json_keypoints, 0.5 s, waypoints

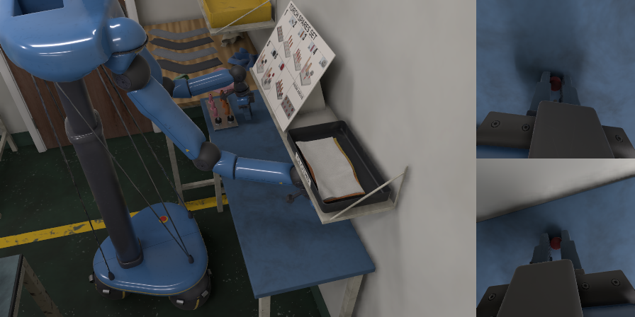R 621 -533 19, 48 -11 -87, -22 -97 0, 18. L 569 109 16, 17 -9 -98, -45 -89 0, 18. Base. Camera 18 -1366 1196, 23 70 -68, 94 -35 -4
{"right": {"points": [563.0, -519.3, 123.6, 625.0, -514.2, 19.1, 616.5, -551.6, 19.3]}, "left": {"points": [548.8, 119.9, 133.4, 560.1, 92.1, 15.6, 577.5, 126.3, 15.5]}, "base": [0.0, 0.0, 0.000]}

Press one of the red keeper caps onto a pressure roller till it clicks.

{"right": {"points": [506.2, -492.8, 136.8, 567.5, -489.1, 32.4, 560.0, -521.8, 32.2]}, "left": {"points": [535.5, 117.8, 170.5, 548.4, 92.8, 52.6, 563.6, 122.7, 52.7]}}
